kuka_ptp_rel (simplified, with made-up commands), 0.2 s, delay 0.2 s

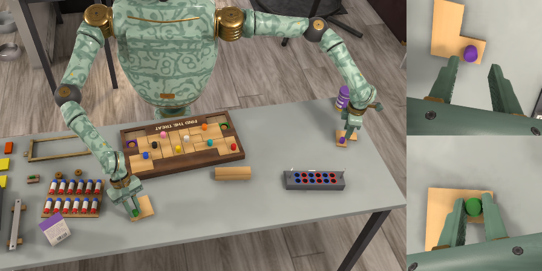R joints 71 21 -92 63 -124 51 -3, 612 -88 893, 38 30 -88, 62 -78 0, 20. L joints 74 92 -101 63 126 -74 -111, 262 721 947, 0 1 -100, 99 -16 0, 37. Torso joints 410. Base. Camera 1363 161 2195, -65 -1 -76, -2 100 1

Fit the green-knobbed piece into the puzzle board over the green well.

R: PTP_REL {A1 3.00, A2 1.60, A3 -1.75, A4 4.55, A5 0.38, A6 1.62, A7 1.71}
R: GRIP(0.0)
L: PTP_REL {A1 0.08, A2 0.13, A3 0.11, A4 0.12, A5 -0.05, A6 -0.16, A7 0.08}
SET_torso({t1 -0.9})
